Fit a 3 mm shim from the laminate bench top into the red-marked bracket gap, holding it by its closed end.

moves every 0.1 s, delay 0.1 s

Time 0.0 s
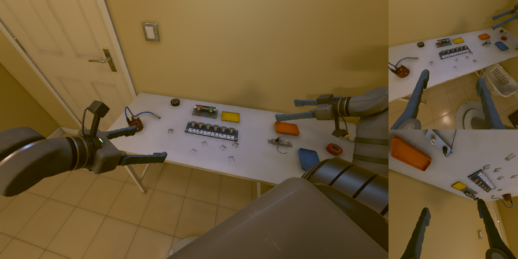C548 R599605377456562565422510438124e616619272 L466590320546564562576509435124e363564243

hold
R492502501501497498500
R479506503501491494500
R460511506502484489500
R443516509503477485500
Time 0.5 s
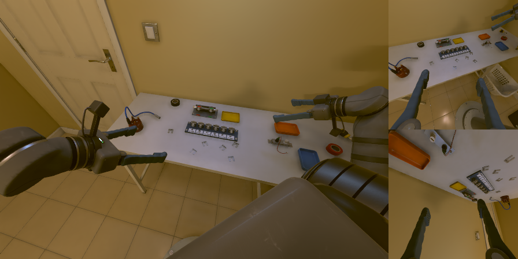C548 R592607378454564561430516430124e616618273 L466590320546564562576509435124e363564243

R431518511504472482500e506490522
R425519511505470481500
R423518511505470481500
R423518511505470481500
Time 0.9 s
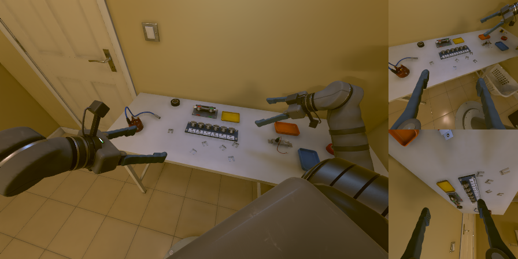C548 R568613381450572549461532414124e619614281 L466590320546564562576509435124e363564243

R423517511504470482500e505474550
R423517511504470482460e501471557
R423517511504470482460e495468563
R424517511505471482460e487466567
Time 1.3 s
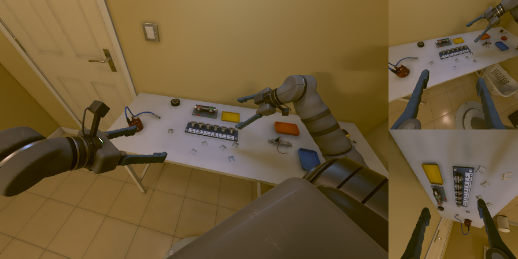C548 R545618384452579537495539408124e620604299 L466590320545564562576509435124e363564243

R426517512505471482500e477469568
R430516512505472482460e465477566
R431516512505472482460e453486563
R429517512505471482470e441493560
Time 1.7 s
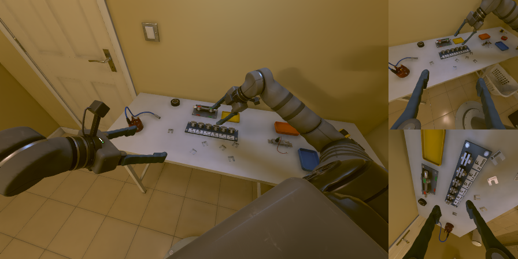C548 R522624388459587527532541415045e610596321 L466590320545564562576509435124e363564244

R426518512505469481500e434489559
R425520513505468480500e431478558
R426522512506466479500e428470554
R428525513506465478500e423465548
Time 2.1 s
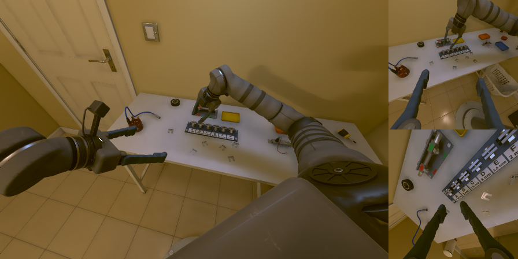C548 R498631391471594518568534434038e587591340 L466590320545564562576509435124e363564243

R430528513507463477500e417464541
R433532513507461476500e411464533
R441532512507463476500e413468523
R454529510506468480500e425474513
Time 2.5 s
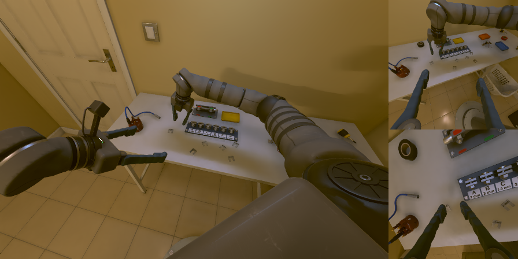C548 R476641395490598516595515471038e560580352 L466590320545564562576509435124e363564243

R468523508505476485500e444483506
R479516506503483490500
R487510503502490494500
R493505502
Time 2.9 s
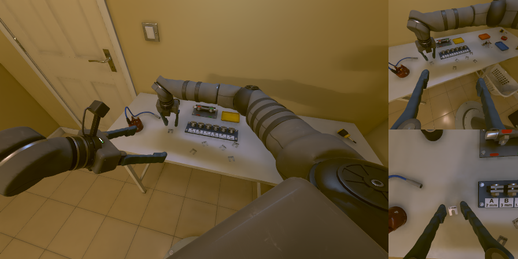C548 R467648397500598519600501495038e544575353 L466590320546564562576509435124e363564243

R497503500501498499500
hold
hold
hold
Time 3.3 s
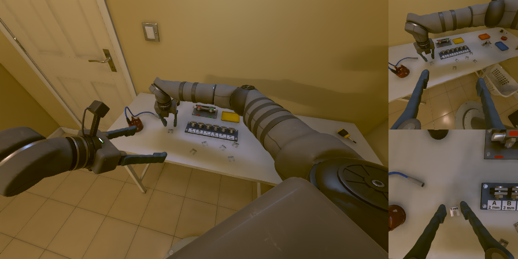C548 R466648397500598520600500496038e543575353 L466590319546564562576509435124e363564243

hold
R500508500
R500516499500499500500
R500521499
R499519499
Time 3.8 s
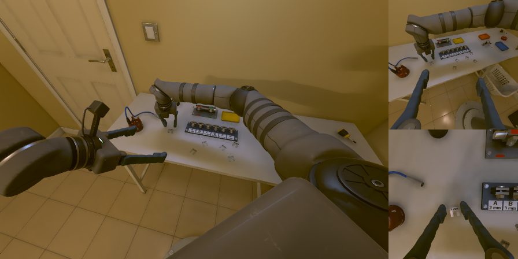C548 R466652397500598520600500496038e543577352 L466590320546564562576509435124e363564243

R499514500
R500510500
R500506500
hold
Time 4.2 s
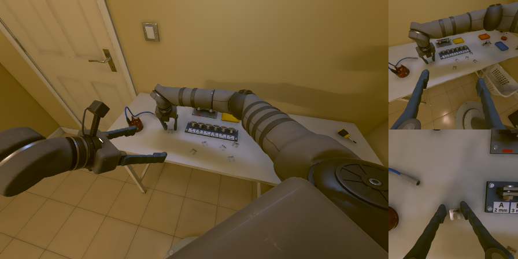C548 R466656397500598520600500497038e542579352 L466590319546564562576509435124e363564243

hold
R501503500500500500481
hold
hold
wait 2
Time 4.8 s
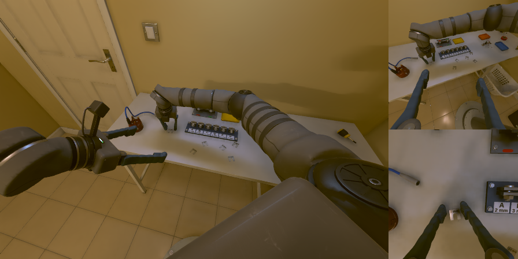C548 R466656397501598520600500497024e542579352 L466590320546564562576509435124e363564243

hold
R500501500
R500498500500500500494
R500493500
R500483500
R502475500500501500500
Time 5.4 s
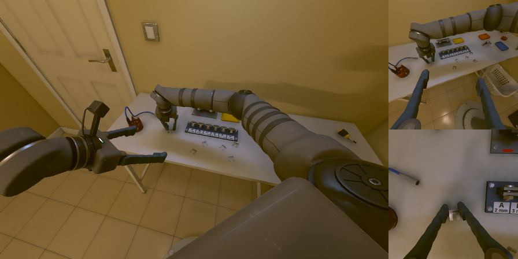C548 R466655397501598520600500497024e542578352 L466590320546564562576509435124e363564243

R510472499500506500500
R522474499500513500500
R538482497499522500500
R553490496499529500500e540489503
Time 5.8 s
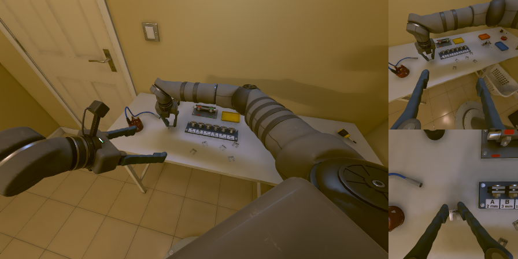C548 R470647396502598520599500488024e548573354 L466590320546564562576509435124e363564243

R562495495499534500500e545492500
R566498495499536499500e547495498
R567499494499537499500
R567500494499537499500
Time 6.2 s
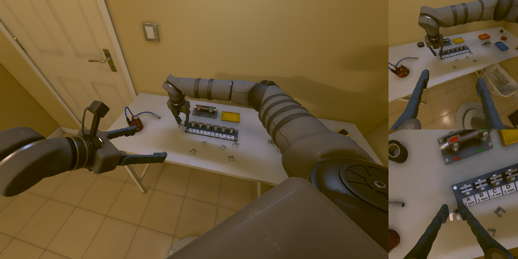C548 R492645395510598517586501449024e563572353 L466590320546564562576509435124e363564243

R567500494500538499500
R566500494500537500500
R566500494500537500500
R567500494499537500500
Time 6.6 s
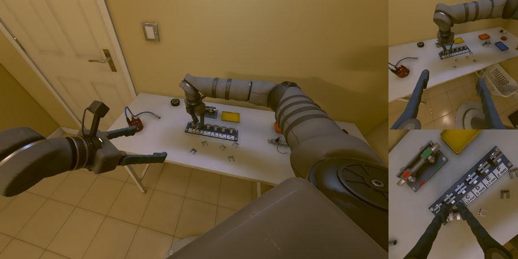C548 R511645394515598513561501421024e579571350 L466590320546564562576509435124e363564243

R567500495499537499500
R567500494499537499500
R566500494500537499500
R565500494500537500500
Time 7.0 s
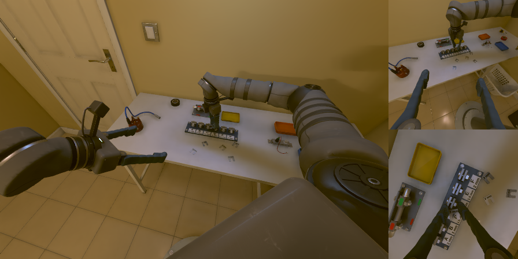C548 R533645392519598505524500403024e593570345 L466590320546564562576509435124e363564243

R562501494500536500500
R556502495500532500500
R540503496500523499500
R523504498
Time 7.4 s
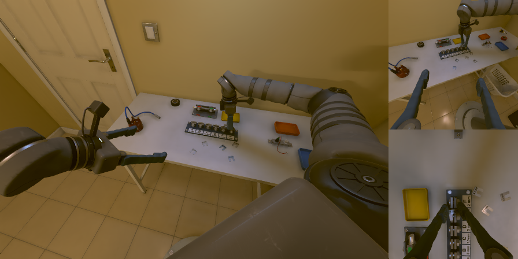C548 R554645390519598497482500402024e604569338 L466590319546564562576509435124e363564243

R510504499
R504504500
R502503500500501500500
hold
